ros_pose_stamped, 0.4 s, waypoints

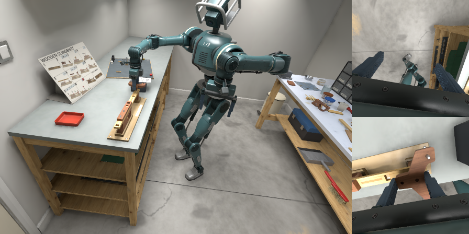R 548 -12 133, 0 0 -100, -50 -87 -1, 56. L 353 535 268, -1 0 -100, 71 -71 -1, 110. Base. Camera 826 1043 690, -40 -71 -58, -90 42 10
right_pose: {position: {x: 0.5478, y: -0.0123, z: 0.1330}, orientation: {x: -0.966, y: 0.257, z: -0.002, w: 0.002}}
right_gripper: {position: 0.0557}
left_pose: {position: {x: 0.3526, y: 0.5354, z: 0.2677}, orientation: {x: -0.924, y: -0.382, z: 0.003, w: 0.004}}
left_gripper: {position: 0.1100}
base: {forward: 0.0000, left: 0.0000, turn_left: 0.000}

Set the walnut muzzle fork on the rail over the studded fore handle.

right_pose: {position: {x: 0.5477, y: -0.0127, z: 0.1227}, orientation: {x: -0.966, y: 0.257, z: -0.002, w: 0.002}}
right_gripper: {position: 0.0449}
left_pose: {position: {x: 0.3526, y: 0.5353, z: 0.2677}, orientation: {x: -0.924, y: -0.382, z: 0.003, w: 0.004}}
base: {forward: 0.0001, left: 0.0000, turn_left: 0.000}
